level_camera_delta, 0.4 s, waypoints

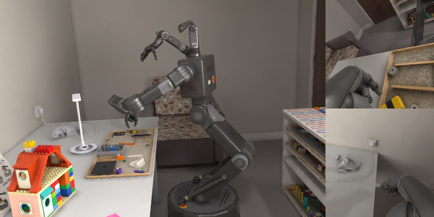R -123 218 2479, -12 91 -40, -96 0 29, 96, tips 15 -12 123, 21 106 124, 4 106 125, -13 107 122, -28 104 102. L -260 638 2117, 1 100 0, -80 1 -59, 21, tips 15 -22 124, 15 -72 125, 6 -43 74, -10 -40 66, -22 -39 59. Base. Camera 696, -2 24 97, 100 7 0

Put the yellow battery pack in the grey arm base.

L500529499499499501499t500500500i500500500m500500500r500500500l500500500
